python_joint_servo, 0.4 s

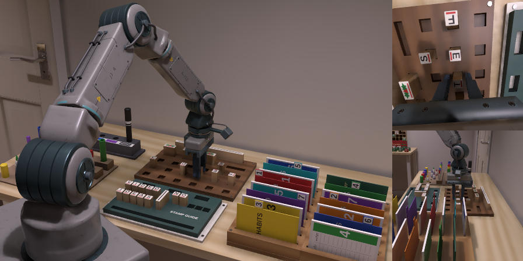R joints -32 54 -20 91 26 40 66, 596 179 836, 0 0 -100, -92 -39 0, 31. Torso joints 559. Base. Camera -271 -719 1532, 63 66 -41, 73 -69 1
arm.servo_j([-0.561, 0.939, -0.352, 1.584, 0.450, 0.700, 1.159])
arm.gripper.move(0.031)
torso.move(0.559)
base.move(0.000, 0.000, 0.000)

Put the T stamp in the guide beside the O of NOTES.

arm.servo_j([-0.562, 0.935, -0.354, 1.585, 0.449, 0.704, 1.160])
arm.gripper.move(0.010)
